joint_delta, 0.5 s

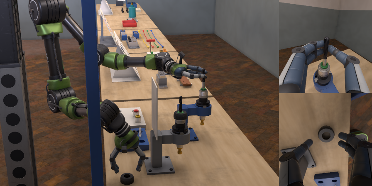R joints 62 4 100 31 -78 129, 342 -593 858, 0 0 -100, -98 17 0, 64, tips 0 -41 145, 12 40 146, -12 40 147. L joints -29 35 60 79 -47 14, 743 -252 1094, 82 -57 -10, -57 -82 -2, 6, tips 0 13 145, 12 -10 145, -12 -10 146. Torso joints 667. Base. Camera 152 -1965 1640, 16 93 -33, 98 -18 -1

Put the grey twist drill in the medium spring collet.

R500500500500500500501t500500500i500500500m500500500 L501503454539507443494t500489496i500508497m500510496 B500500500
